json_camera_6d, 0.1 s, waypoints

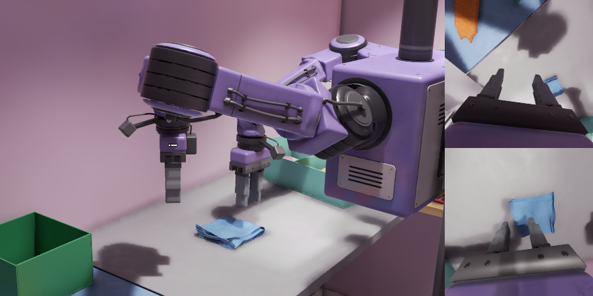R 61 117 1487, -4 96 26, -64 18 -75, 40. L -98 83 1257, -2 96 29, -9 -29 95, 61. Base. Camera 625, 2 -96 -29
{"right": {"position": [0.061, 0.117, 1.487], "rotation": [0.766, 0.198, -0.611, -0.642, 0.179, -0.746], "gripper": 0.040}, "left": {"position": [-0.098, 0.083, 1.257], "rotation": [-0.995, 0.009, -0.095, -0.094, -0.288, 0.953], "gripper": 0.061}, "base": [0.000, 0.000, 0.000]}

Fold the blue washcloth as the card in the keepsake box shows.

{"right": {"position": [0.059, 0.120, 1.492], "rotation": [0.767, 0.201, -0.609, -0.641, 0.189, -0.744], "gripper": 0.040}, "left": {"position": [-0.098, 0.083, 1.257], "rotation": [-0.996, 0.010, -0.089, -0.088, -0.285, 0.954], "gripper": 0.061}, "base": [0.000, 0.000, -0.001]}
